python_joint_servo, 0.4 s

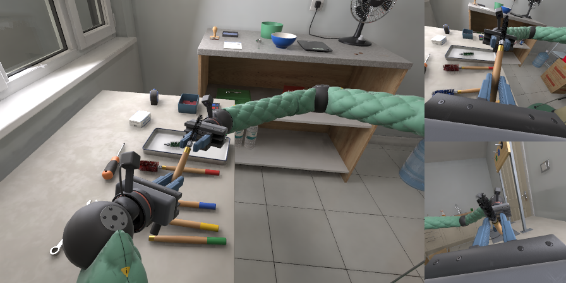R joints 64 53 -68 103 5 35 75, 806 -122 238, 17 95 25, 98 -17 0, 24. L joints 69 33 -63 91 -54 61 -58, 820 -36 200, -17 -91 -37, -98 19 0, 16. Torso joints 505. Camera 680 308 577, 14 -79 -59, -98 -20 4
right.servo_j([1.109, 0.928, -1.184, 1.799, 0.087, 0.608, 1.313])
right.gripper.move(0.024)
left.servo_j([1.210, 0.582, -1.095, 1.591, -0.934, 1.059, -1.007])
left.gripper.move(0.016)
torso.move(0.505)

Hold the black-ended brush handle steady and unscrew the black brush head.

right.servo_j([0.952, 0.956, -0.996, 2.081, 0.352, -0.167, 1.477])
left.servo_j([1.209, 0.582, -1.094, 1.588, -0.933, 1.061, -1.009])
left.gripper.move(0.000)
